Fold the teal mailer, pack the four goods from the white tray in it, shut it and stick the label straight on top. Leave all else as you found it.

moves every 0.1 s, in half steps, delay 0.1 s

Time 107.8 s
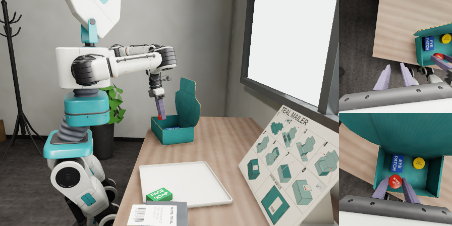C515 R489599575519598506530500405046e494514501 L476570629501600500530500405036e409509662

R497564500
R500550500e499524507
R500534500e498512509
R500522500
R500520500
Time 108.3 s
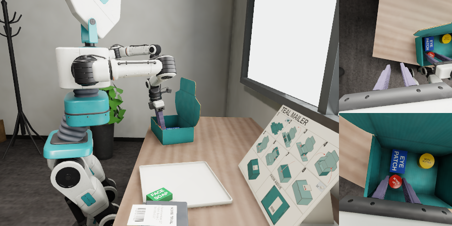C515 R489613575519598506530500405046e494520503 L476570629500600500530500405036e409509662

R500514500500500500512
R500506500
hold
hold
hold
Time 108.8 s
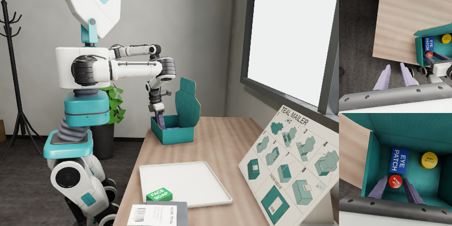C515 R489615575519598506530500405058e493521503 L476570629501600500530500405036e409509662

hold
R500462500
R500424500
R501408499
R501414493500502500500e501450482
R505430474500506500500e503454470
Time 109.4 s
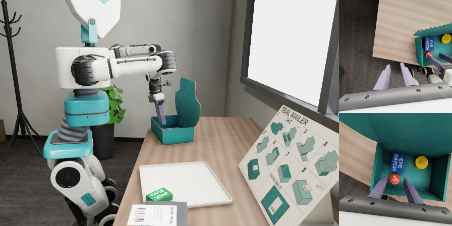C515 R489599575519598507530500405058e494515501 L476570628501600500530500405036e409509662

R511450453500510500540e507464454
R517472423499514501540e511476432
R520490402499518501540e512486413
R523498393500520500537e508490406
R523498390499522499500
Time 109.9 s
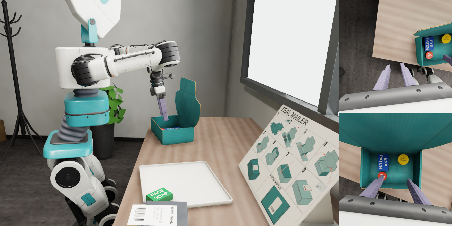C515 R493590556520598504518501402094e496506485 L476570629500600500530500405036e409509662

R523498390497522500500
R523500390499522501500
R524498391499520501500e479496399
R523498390497520500500
R521498392497522500500
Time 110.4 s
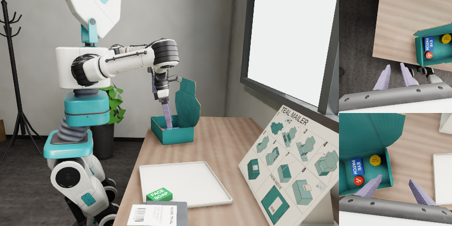C515 R500589525520598500498501400099e494505456 L476570628501600500530500405036e409509662

R521498392499522501500
R520498390500520500500
R517498390499520499500e440514409
R510498392497522500500e436514419
R503498391497522500500
